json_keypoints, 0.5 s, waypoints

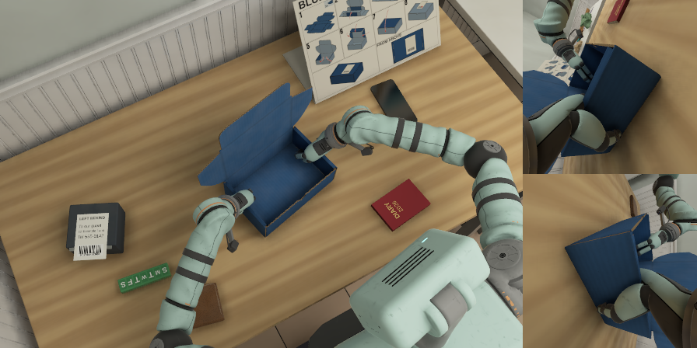R 600 -114 23, 52 3 -86, -16 99 -6, 3, tips 13 31 104, 18 46 105, 3 47 104. L 551 109 23, 30 8 -95, -24 97 0, 7, tips 13 -32 102, 20 -50 105, 4 -52 103. Base. Camera 80 271 1323, 37 -18 -91, -47 -88 -2
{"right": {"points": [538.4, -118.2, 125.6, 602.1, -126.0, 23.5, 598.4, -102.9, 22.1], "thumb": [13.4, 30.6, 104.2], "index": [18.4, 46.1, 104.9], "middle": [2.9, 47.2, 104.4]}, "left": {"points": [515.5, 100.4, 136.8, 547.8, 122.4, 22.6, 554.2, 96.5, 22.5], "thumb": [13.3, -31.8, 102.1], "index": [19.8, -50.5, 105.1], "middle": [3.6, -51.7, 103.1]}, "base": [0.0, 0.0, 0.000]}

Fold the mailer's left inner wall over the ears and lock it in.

{"right": {"points": [537.8, -119.9, 123.6, 602.5, -124.8, 22.1, 599.3, -105.1, 21.1], "thumb": [17.4, 63.9, 85.5], "index": [15.9, 25.8, 94.1], "middle": [4.1, 37.7, 99.2]}, "left": {"points": [480.7, 98.3, 114.9, 547.2, 118.8, 16.6, 551.9, 99.1, 17.8], "thumb": [16.9, -60.0, 87.7], "index": [16.5, -27.5, 93.6], "middle": [3.8, -44.1, 100.8]}, "base": [0.0, -0.1, 0.000]}
